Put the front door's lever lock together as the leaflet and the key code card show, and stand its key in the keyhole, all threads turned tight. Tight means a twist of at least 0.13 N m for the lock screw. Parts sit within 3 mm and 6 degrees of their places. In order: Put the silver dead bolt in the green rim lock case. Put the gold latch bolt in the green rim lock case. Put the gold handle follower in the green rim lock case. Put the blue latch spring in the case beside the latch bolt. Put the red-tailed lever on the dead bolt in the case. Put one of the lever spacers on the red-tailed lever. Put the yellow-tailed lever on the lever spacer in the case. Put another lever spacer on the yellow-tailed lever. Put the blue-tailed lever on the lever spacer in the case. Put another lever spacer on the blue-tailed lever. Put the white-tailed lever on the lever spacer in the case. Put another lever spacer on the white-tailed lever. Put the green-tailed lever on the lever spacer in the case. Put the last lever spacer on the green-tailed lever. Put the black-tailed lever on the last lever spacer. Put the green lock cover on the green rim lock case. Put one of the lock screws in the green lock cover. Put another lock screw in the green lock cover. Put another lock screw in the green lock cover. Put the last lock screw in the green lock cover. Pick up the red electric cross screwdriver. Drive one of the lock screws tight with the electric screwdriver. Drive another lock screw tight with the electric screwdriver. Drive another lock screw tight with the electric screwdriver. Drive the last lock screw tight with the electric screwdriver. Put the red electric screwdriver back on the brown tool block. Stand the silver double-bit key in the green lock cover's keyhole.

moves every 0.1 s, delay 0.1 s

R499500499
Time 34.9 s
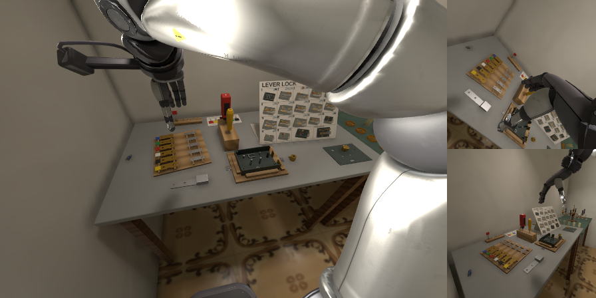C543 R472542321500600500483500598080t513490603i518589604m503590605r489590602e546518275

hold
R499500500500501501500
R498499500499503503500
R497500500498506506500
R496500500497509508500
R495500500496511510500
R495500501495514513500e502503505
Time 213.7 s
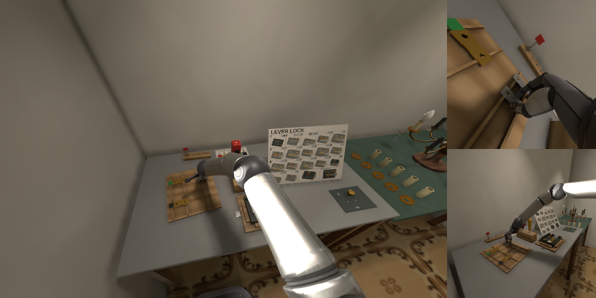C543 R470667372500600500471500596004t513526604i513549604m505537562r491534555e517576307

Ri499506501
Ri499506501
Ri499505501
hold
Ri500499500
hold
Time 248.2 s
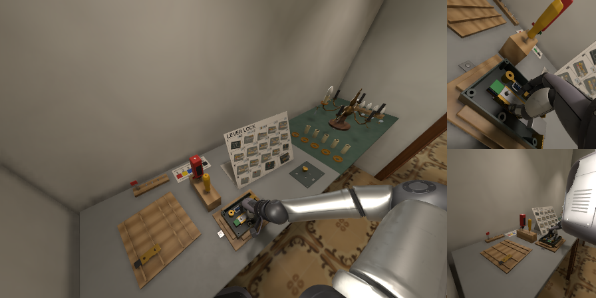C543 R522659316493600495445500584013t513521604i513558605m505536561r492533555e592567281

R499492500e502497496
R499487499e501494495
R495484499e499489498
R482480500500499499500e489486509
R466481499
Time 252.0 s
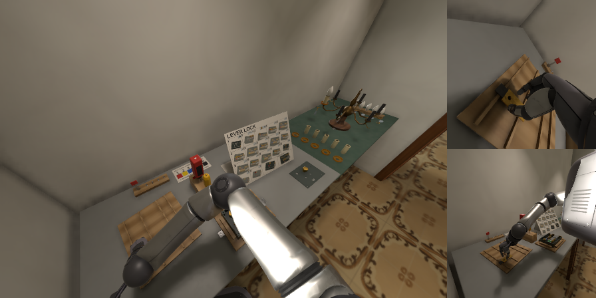C543 R428663281500600500432500574014t513520604i513558605m505537562r492534555e503586300

R500505500
hold
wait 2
Rt500505499i500496499m500500499r500500499
Rt501507499i501494499m500500497r500500498
hold
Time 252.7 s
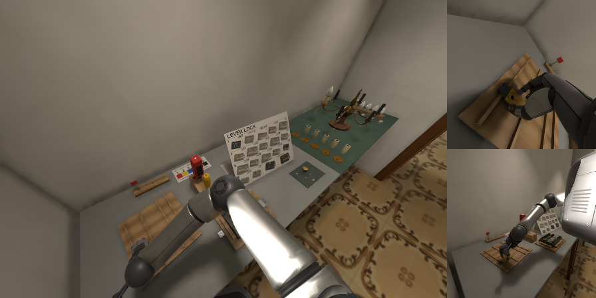C543 R428666281500600500432500574014t513521604i513558605m505537562r492534555e502587300

Rt500505499m500500497r500500497
Rt500505499i500495499m500500497
Rt500506499i500494499r500500498
Rm500500497r500500498
R500499500r500500498
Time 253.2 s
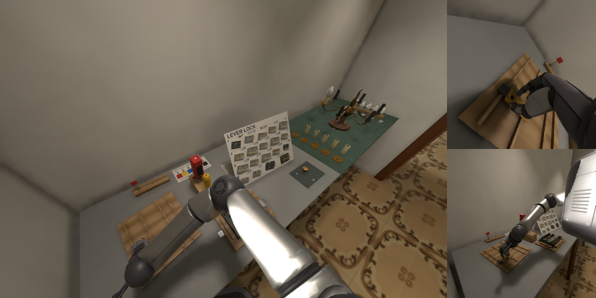C543 R428665282500600500432500574008t513525604i513554604m506537557r492534552e502587300

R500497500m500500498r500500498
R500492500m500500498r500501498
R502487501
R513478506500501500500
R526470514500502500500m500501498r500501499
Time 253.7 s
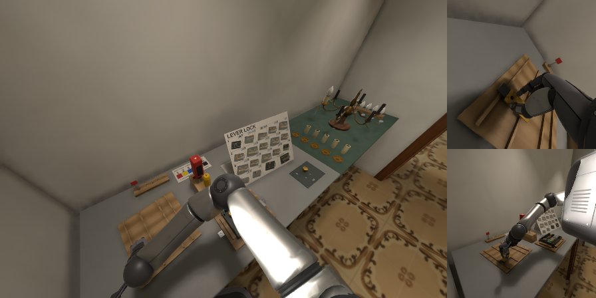C543 R428663282500600500432500574007t513525604i513554605m506537554r492534549e503585300

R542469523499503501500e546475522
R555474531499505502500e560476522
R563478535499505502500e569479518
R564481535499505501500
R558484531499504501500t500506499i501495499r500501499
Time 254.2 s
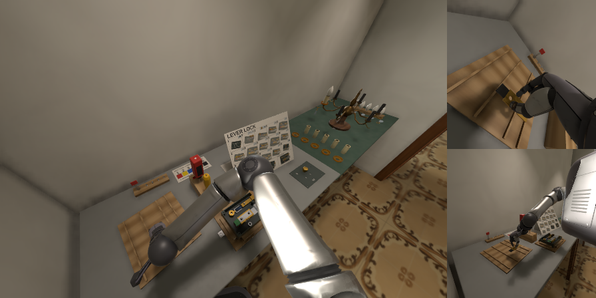C543 R446652292498600499436500577003t513529603i513551604m506538552r492535548e522575308

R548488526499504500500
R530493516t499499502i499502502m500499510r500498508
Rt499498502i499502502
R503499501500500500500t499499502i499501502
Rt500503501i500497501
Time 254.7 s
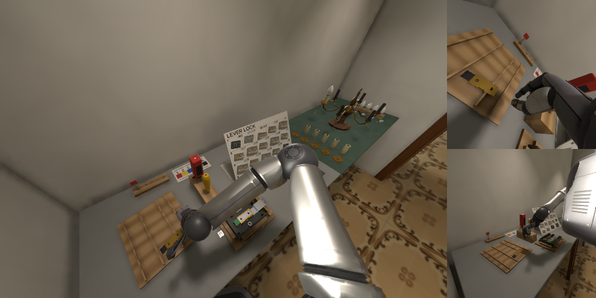C543 R465647302497600498440500580000t513531604i513550605m506536559r492534553e543568309

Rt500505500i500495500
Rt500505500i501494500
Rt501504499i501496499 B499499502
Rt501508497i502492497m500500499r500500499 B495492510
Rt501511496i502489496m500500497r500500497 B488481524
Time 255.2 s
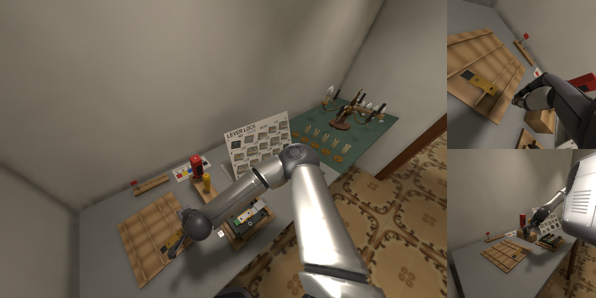C543 R465647302497600498440500580000t512535605i514545606m506537562r492534555e544568308

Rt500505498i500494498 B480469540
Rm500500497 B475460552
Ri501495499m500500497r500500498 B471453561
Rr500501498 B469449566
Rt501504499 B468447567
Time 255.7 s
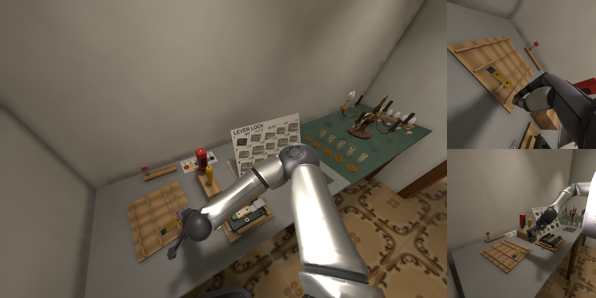C543 R465647302497600498440500580000t512536604i514544606m506537559r492534553e545568308

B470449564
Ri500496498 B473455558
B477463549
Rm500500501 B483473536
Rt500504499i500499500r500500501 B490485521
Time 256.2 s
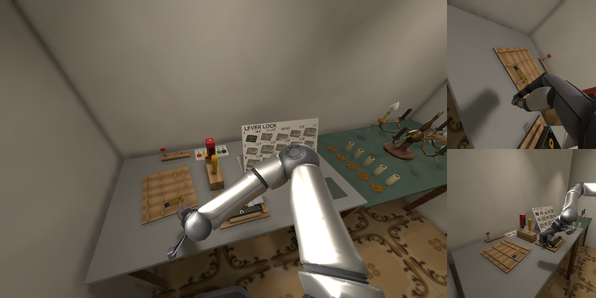C543 R464646302497600498440499580000t512534605i515543605m506537557r492535551e542568309

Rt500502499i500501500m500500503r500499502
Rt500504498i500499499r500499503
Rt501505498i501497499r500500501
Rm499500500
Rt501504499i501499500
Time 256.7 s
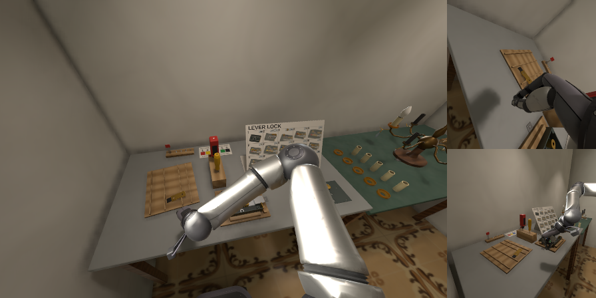C543 R465647302497600498440500580000t512534605i515542605m506537560r492534553e544568308

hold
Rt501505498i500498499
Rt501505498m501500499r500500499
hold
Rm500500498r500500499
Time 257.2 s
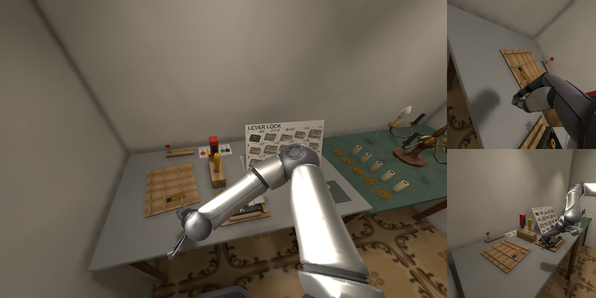C543 R465647302497600498440500580000t512534604i515543606m505537559r492534553e544568309

Rm500500499r500500499
Rm500500499
R499500500
R493501509500501499500t500500499i501500500m500500501
R486503520500502499500t500491500i499509501m500500503r500500502
R476507534501505497500t500485500i499516500m500500504r500499504
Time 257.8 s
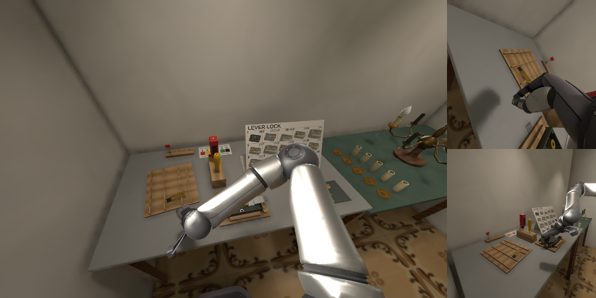C543 R464647304497600498440500580000t512534604i515544606m505537558r492534551e543568309

R469511545502507496500t500485500i498515500m500500504
R464513552502509494500t500490500
R463513555503511494500i499503500
R463514555503511494500t500499501e452519495
R464516554503510494500e452525492
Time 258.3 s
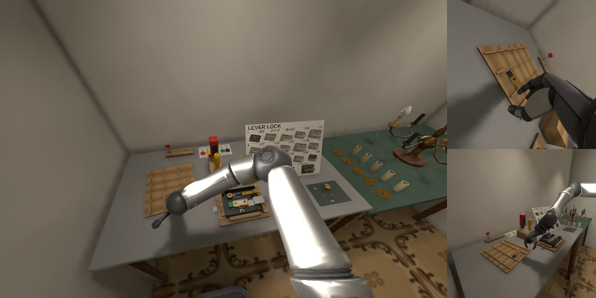C543 R452651322504600500449502586016t512519604i513560606m505537562r492533555e529570308

R470520545503508495500
R477525534503506497500t500501500
R487520520502504498500t500502500i499499500
R494511509
hold
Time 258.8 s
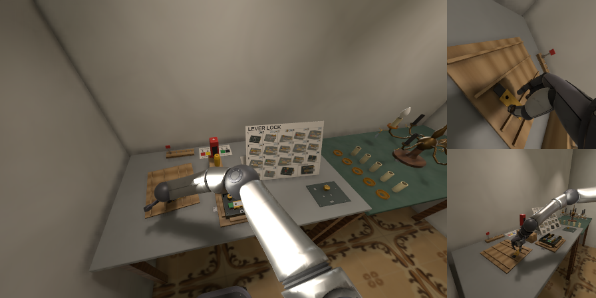C543 R440662341511599502460503592015t512520605i513559606m505537563r492533555e512583304

hold
hold
R500504499501500501500
R500508499
R500510499
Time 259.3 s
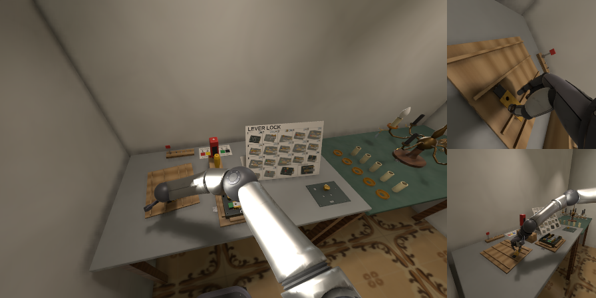C543 R440664341511599503460502592014t512521605i512559606m505537563r492533555e510584304

R500509499
R500507499
R500505499
hold
hold
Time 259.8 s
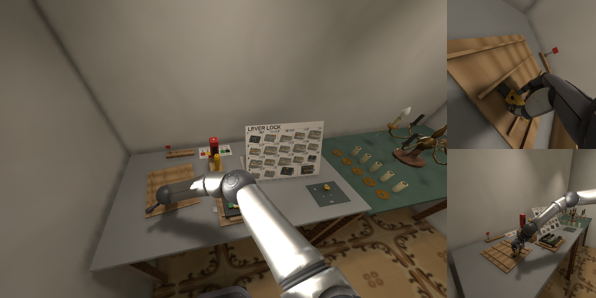C543 R440667341510599503460501592014t512521605i512559606m505537563r492533555e510586303

Ri500499499
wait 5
R500499499
hold
hold
Rt500506500i500501500
hold
Rt500503500
Rt501503499i501496500m500500499
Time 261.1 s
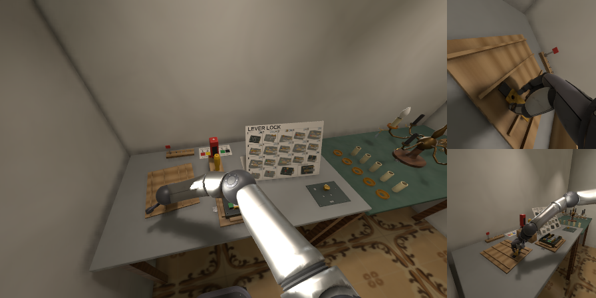C543 R440667341510599503460501592011t512524605i512559605m505537563r492533555e510586303

Rt501508497i501490498m500500497r500501498
Rt501509497i501490498r500500497
R500500499t501508498i501491498m500500497
Rm500500497r500500498
Rr500500498
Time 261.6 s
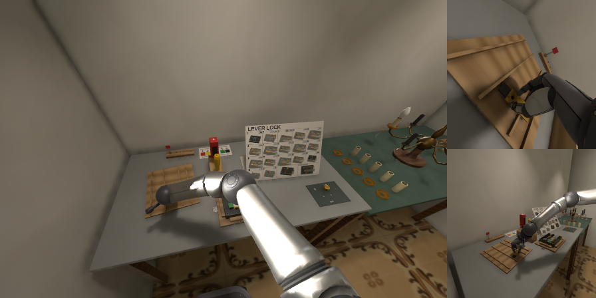C543 R440667341510599503460501592007t513527604i513555605m506537559r492534552e510586303

Rm500500497r500500498
R500499499r500500498
R500497499
R500494499m500500498r500501498
R500489499
R508483498
